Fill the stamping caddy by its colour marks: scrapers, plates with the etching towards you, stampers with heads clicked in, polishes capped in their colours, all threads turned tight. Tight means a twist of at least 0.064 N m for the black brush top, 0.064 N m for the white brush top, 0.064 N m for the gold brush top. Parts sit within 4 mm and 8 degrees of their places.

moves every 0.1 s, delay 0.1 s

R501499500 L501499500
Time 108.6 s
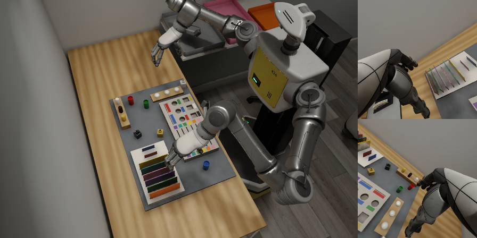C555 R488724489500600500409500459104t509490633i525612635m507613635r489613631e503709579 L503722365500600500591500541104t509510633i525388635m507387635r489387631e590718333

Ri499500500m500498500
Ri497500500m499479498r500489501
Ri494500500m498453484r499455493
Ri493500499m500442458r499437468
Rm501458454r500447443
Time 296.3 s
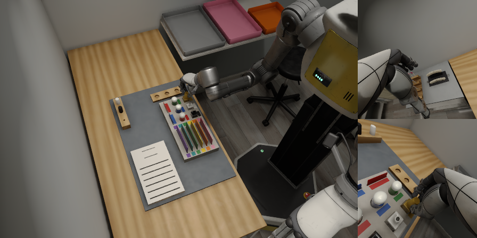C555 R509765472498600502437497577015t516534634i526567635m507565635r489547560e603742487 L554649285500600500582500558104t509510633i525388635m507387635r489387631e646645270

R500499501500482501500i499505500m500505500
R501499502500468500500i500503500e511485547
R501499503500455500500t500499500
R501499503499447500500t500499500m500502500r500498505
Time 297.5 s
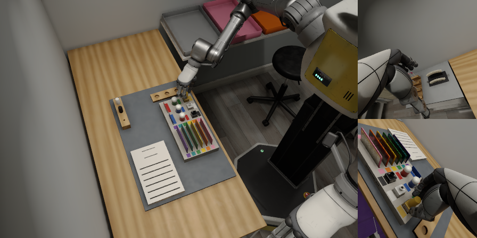C555 R509765473498600498440497420027t515529634i526572636m507572635r489544571e584683551 L554649286500600500582500558104t509510633i525388635m507387635r489387631e646645270

R499497502500468500500e453461490
R499497502501462500500e472498487
R500497499500452499500
R500496497499445498500
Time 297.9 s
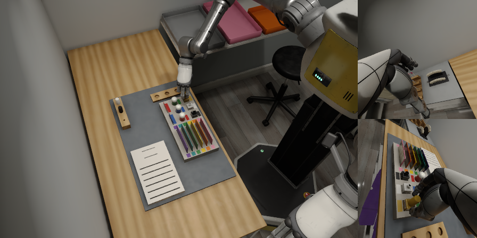C555 R508765474499600498488498401027t515529635i526572636m507572635r489544571e566668548 L554649285500600500582500558104t509510633i525388635m507387635r489387631e646645270

R500496497499443498500
R500497497500444499500
R500498497500444499500
R500498497501444499500
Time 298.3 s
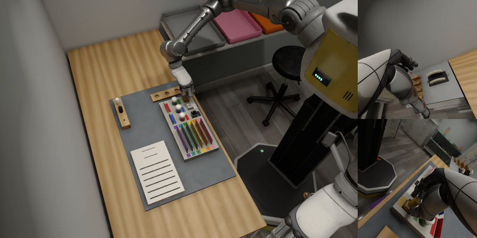C555 R508765473502600497563497423027t515529635i526572636m507572635r489544571e553679538 L554649286500600500582500558104t509510633i525388635m507387635r489387631e646645270

R500497498501444500500
R501497498501449500500
R501498499501457500500e479503476
R501498499501472500500
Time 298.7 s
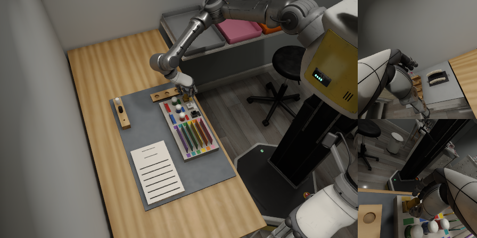C555 R508765473503600499599496490027t515529635i526572636m507572635r489544571e541684525 L554649285500600500582500558104t509510633i525388635m507387635r489387631e646645270

R501498500501488500500
R502499500501497500500
hold
Rt500502500i500498500
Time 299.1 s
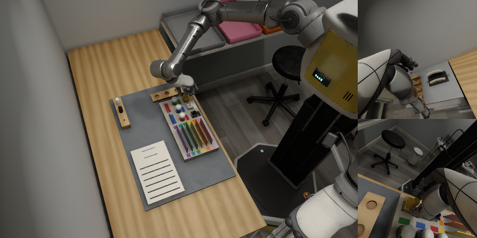C555 R508765473504600501599496516027t515529635i526572636m507572635r489544571e537684522 L554649285500600500582500558104t509510633i525388635m507387635r489387631e646645270

Rt501505500i500494500m500496500
R502500500t501506500i500493500m500495500
Rt501506500i500493500m500495500
Rt501505500i500493500m500495500
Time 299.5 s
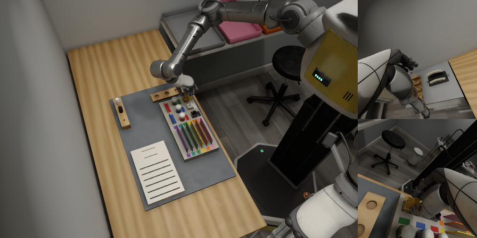C555 R508765473504600501599496516019t516533635i526567636m507569635r489544571e537684522 L554649285500600500582500558104t509510633i525388635m507387635r489387631e646645270

Rt500500499i500497499m500495500
R502499500t500500499m500495500
Rt501508498i499494498m500498499
Rt502519495i498490497m500496497r500500498
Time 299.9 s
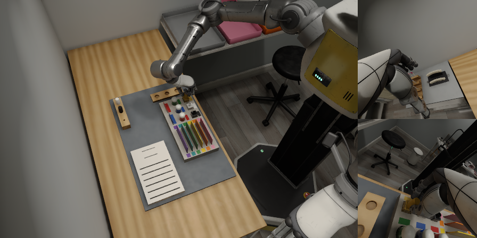C555 R508765473504600501599496516014t516533635i526563636m507564636r489544571e538684522 L554649285500600500582500558104t509510633i525388635m507387635r489387631e646645270

R501499500500509500500t503522493i498489497m500494496r500500497
R501499500500523500500t502520494r500500497e504495507
R502499501500537500500t502519494i497488496m499492497r500500497
R502499501500548500500t502520493m499491496r500500497
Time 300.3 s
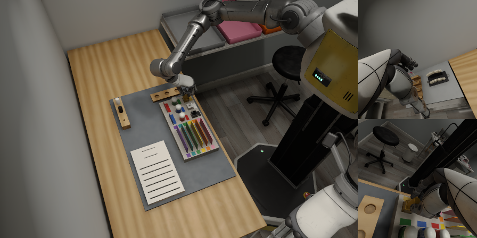C555 R508765473504600501600496500011t516536634i527563636m507564635r489544569e539683523 L554649285500600500582500558104t509510633i525388635m507387635r489387631e646645270

R502499501499554500500t502522492i497487495r500500497
R502499501499556501500t503525491i497486495m500490495r500500497
R502499501499556501500t503526490r500501497
R502499500499556500500t503525490r500501497e531479530
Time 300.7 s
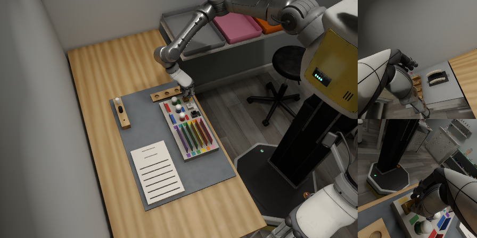C555 R508765473503600499573497432010t516536634i526562636m507564635r489544565e548678535 L554649286500600500582500558104t509510633i525388635m507387635r489387631e646645270

R501499500499554500500t503525490r500501497
R501499501500551501500t502525490r500501498
R501500501500546502500t502525491i497485494m499489495
R502499500499538502500t502525491r500501499e513482511
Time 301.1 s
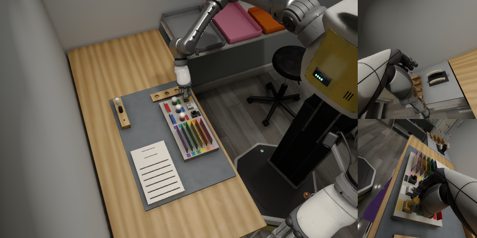C555 R508765473502600498504498400010t516537634i527563636m507564635r489545561e560667546 L554649286500600500582500558104t509510633i525388635m507387635r489387631e646645270

R503499498498531501500t502525491e532518513
R504499497498528501500t502525491
R503499500500532501500t503525490i495487495e563567506
R502500501500541501500t503525490e566576494
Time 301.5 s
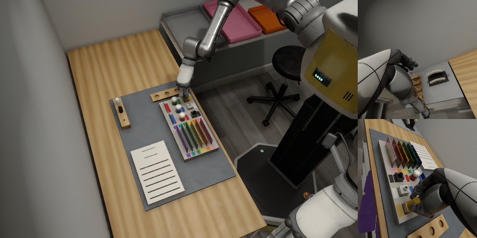C555 R508765472500600496456497410010t516537634i528561636m507564635r489546560e572671551 L554649285500600500582500558104t509510633i525388635m507387635r489387631e646645270

R501499499500549502500t503525490e569588475
R501499499501554502500t503525490i497485494
R501499499501554501500t503525490
R501499499501549501500t502525490
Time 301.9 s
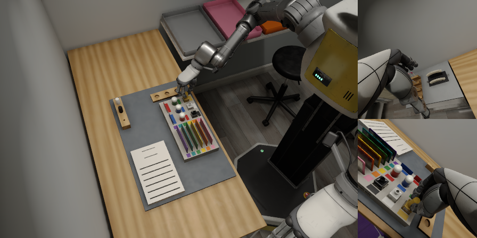C555 R508765473498600497410497457010t516537634i526562636m507564635r489546560e600705541 L554649286500600500582500558104t509510633i525388635m507387635r489387631e646645270

R501499499501542501500t502525490
R501500500501536500500t502525491i496486495e505540447
R501500500501533500500t502525491
R501499500502531500500t502525490
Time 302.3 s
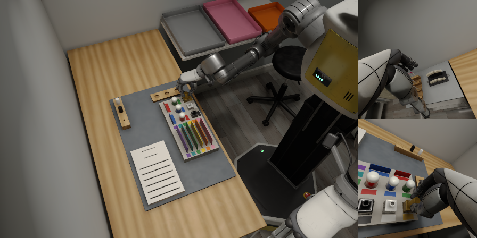C555 R508765473496600499402497519010t516537634i527562636m507564635r489546560e609729516 L554649285500600500582500558104t509510633i525388635m507387635r489387631e646645270

R501499499502530500500t502525490
R501499499501528500500t502525490e489517460
R501499500501525500500t502525490
R501499501501523500500t502525491
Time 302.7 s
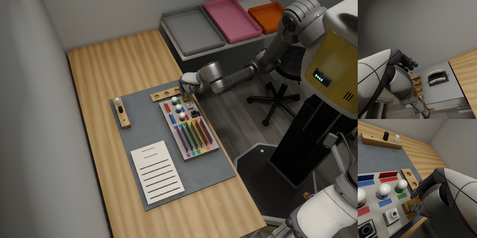C555 R508765472496600501419496558010t516537634i527562636m507564635r489546560e606739498 L554649285500600500582500558104t509510633i525388635m507387635r489387631e646645270

R501499501500520500500t502525491
R501500501500512499500t502525490
Rt502524491i497489496m499486494
Rt502524491
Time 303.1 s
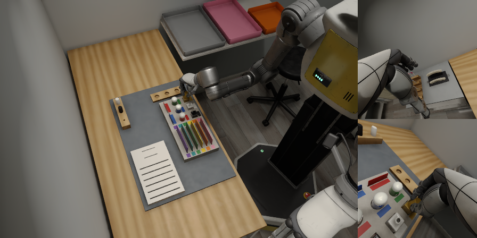C555 R508765472497600502437497577009t516537634i526559636m507566636r489546560e603742487 L554649285500600500582500558104t509510633i525388635m507387635r489387631e646645270

Rt502524491i497490496
Rt501517494i498493497m499490496
R501499500t500505499i499498499m500497499
Rt500499500i500501500m500501500
R501499501
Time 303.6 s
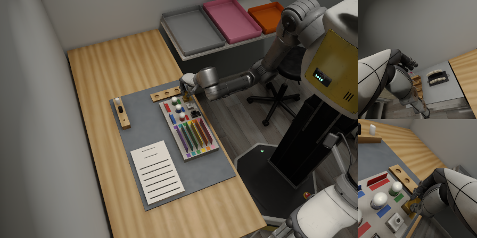C555 R508765472498600502437497578010t516537634i526560636m507566636r489546560e602742487 L554649285500600500582500558104t509510633i525388635m507387635r489387631e646645270

R501499501i500501500m500501500
Rt500500499i500501500
Rt500497500i500503500m500503500
R501496500t499493499i500510499m500507499r500499504
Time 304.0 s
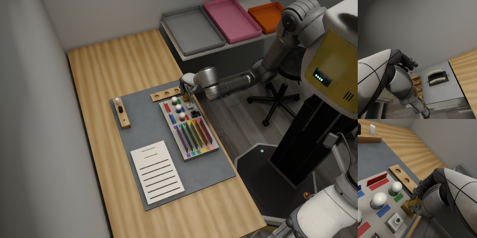C555 R509765473498600502437497578014t516535634i526562636m508568636r489546560e602742487 L554649285500600500582500558104t509510633i525388635m507387635r489387631e646645270

R501491501t499491500i499513499m499509499r500499506
R501484501t499495500i499509500m499505500r500499506
R499481500500498500500m499500500r500499506
R492485500500494500500m500498500r500499505
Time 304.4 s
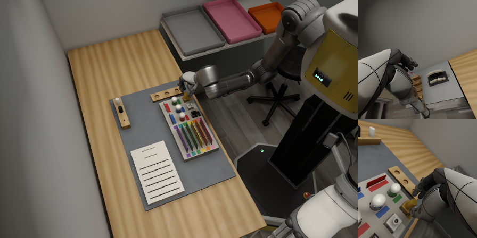C555 R509762473498600502437497578032t515527634i526574635m507576635r489545566e601742487 L554649285500600500582500558104t509510633i525388635m507387635r489387631e646645270

R483490500500488500500r500499504e484494515
R470495499500478500500e479490526
R458498498500469500500e473485533
R446499497500463501500e465479538
